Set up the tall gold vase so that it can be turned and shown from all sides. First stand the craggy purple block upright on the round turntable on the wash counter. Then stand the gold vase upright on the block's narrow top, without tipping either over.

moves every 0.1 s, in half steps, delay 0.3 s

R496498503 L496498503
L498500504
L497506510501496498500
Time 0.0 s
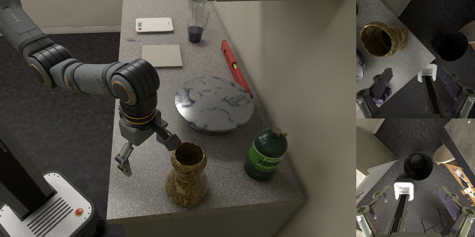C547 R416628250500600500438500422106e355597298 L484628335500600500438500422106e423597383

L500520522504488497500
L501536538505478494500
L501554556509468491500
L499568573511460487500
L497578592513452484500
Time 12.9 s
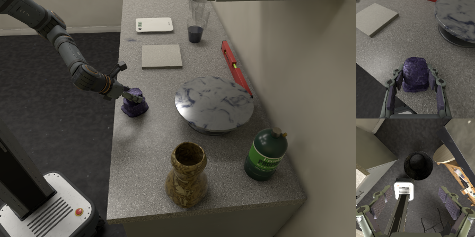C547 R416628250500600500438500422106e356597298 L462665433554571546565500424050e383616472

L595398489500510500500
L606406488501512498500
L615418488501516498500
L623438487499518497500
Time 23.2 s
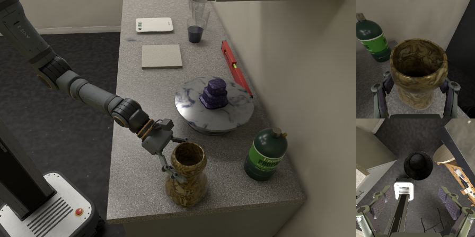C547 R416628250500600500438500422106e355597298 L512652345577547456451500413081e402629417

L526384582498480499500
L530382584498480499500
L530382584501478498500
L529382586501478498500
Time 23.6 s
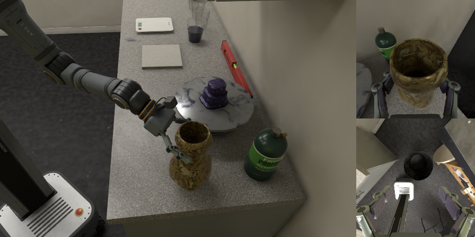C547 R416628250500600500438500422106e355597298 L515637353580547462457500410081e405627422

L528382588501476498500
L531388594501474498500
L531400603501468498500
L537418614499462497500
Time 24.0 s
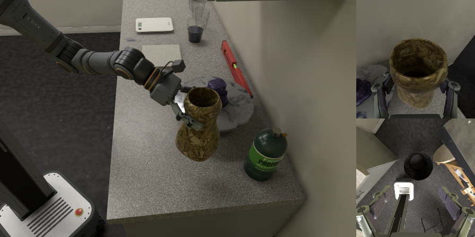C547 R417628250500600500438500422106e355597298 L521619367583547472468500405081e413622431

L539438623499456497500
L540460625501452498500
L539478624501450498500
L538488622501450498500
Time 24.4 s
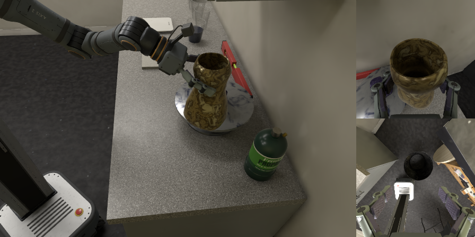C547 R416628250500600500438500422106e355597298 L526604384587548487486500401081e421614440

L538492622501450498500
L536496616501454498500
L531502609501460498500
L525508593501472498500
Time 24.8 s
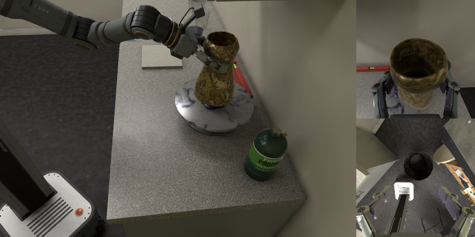C547 R417628250500600500438500422106e355597298 L534601404587547511513500401081e425608444

L517514573
L510510547
hold
L496498507500498500500
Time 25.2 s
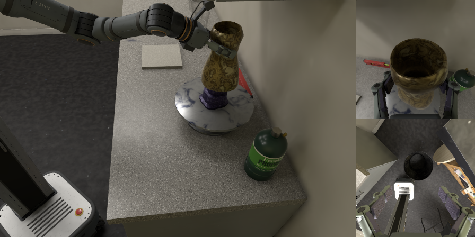C547 R417628250500600500438500422106e355597298 L539603421583547529533500406081e427605446

hold
L495494497
hold
L496502500
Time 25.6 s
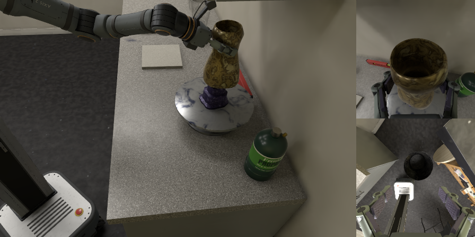C547 R416628250500600500438500422106e355597298 L541604426583547531535500406081e427603449

L495514502
L493524501
L494524499
L494520499
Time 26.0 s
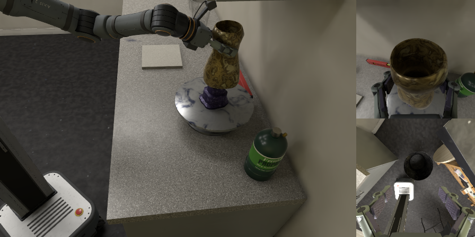C547 R417628250500600500438500422106e355597298 L541605425583547531535500406081e427603449

L494516499
L494510499
hold
L495500502500500500525
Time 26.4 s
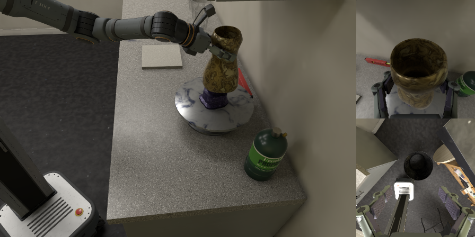C547 R417628250500600500438500422106e355597298 L541609425583547531535500406081e426605449

hold
hold
hold
hold
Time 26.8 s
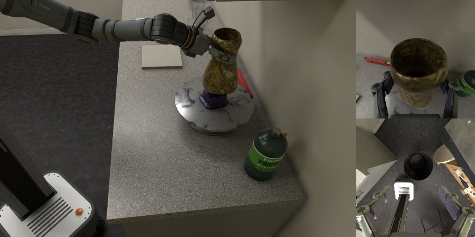C547 R416628250500600500438500422106e355597298 L540611425583547531535500406085e426606449

hold
L496496500
hold
hold
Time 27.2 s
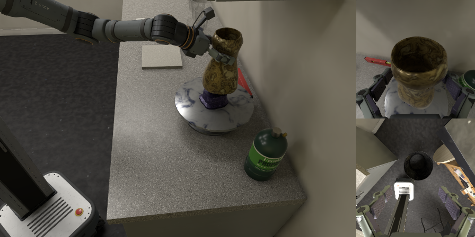C547 R416628250500600500438500422106e355597298 L540611425583547531535500406106e426606449

hold
hold
L496496500
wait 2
L473496491
L450496484
L428496475
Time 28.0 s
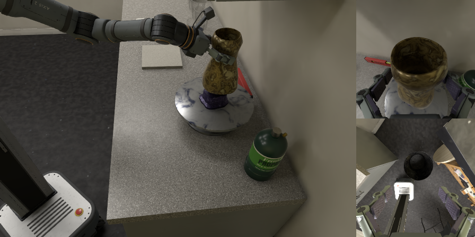C547 R416628250500600500438500422106e355597298 L540611425583547531535500406106e426606449

L416496471
L402496467
L394498463
L389498463
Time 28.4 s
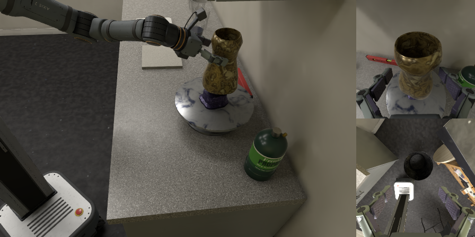C547 R417628250500600500438500422106e355597298 L533611422583547531535500406106e423606452

L391498463
L406498469
L427498477
L453498486
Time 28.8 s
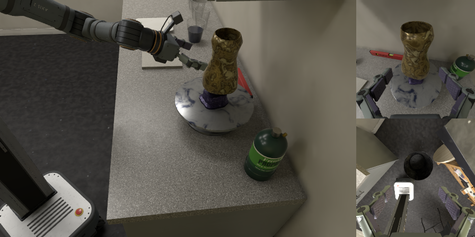C547 R416628250500600500438500422106e355597298 L516611416583547531535500406106e418608457

hold
hold
hold
hold
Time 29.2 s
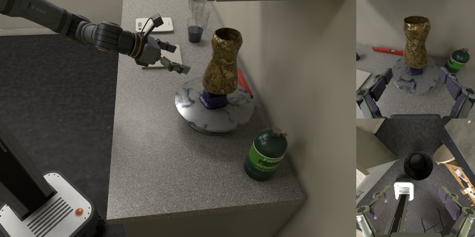C547 R416628250500600500438500422106e356597298 L505611412583547531535500406106e414612458

hold
hold
hold
hold
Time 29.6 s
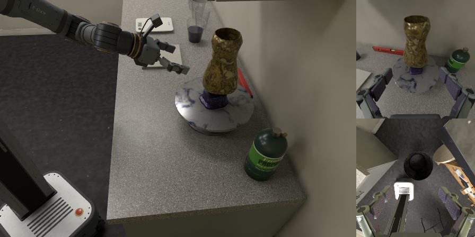C547 R416628250500600500438500422106e356597298 L505611412583547531535500406106e414612457

hold
hold
hold
hold
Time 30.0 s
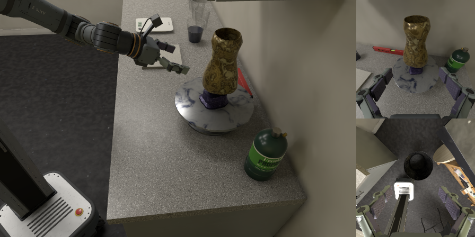C547 R416628250500600500438500422106e356597298 L505611412583547531535500406106e414612457

hold
hold
hold
hold
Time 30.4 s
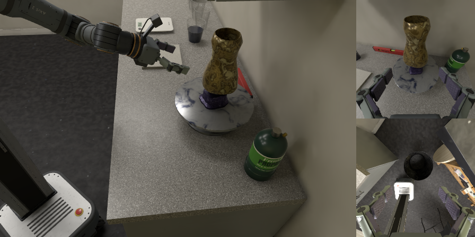C547 R416628250500600500438500422106e356597298 L505611412583547531535500406106e414612457

done
